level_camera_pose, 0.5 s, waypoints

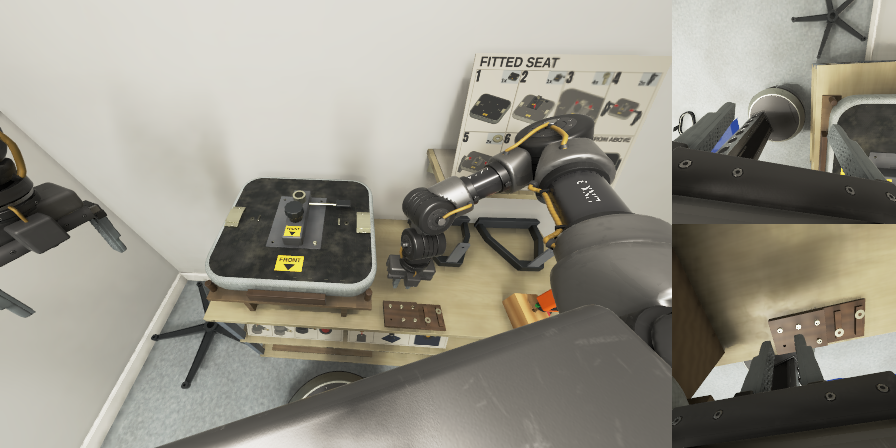R 191 612 286, 0 100 0, 100 0 -6, 26. L -388 300 159, -9 99 -14, 33 16 93, 110. Base. Head -15 50. Camera 753, 0 77 64, 100 0 0
R548653322500600500600500494026 L403575290491599486533516593110 B500500500 E500500

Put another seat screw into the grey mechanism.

R544676316500600501600500493026
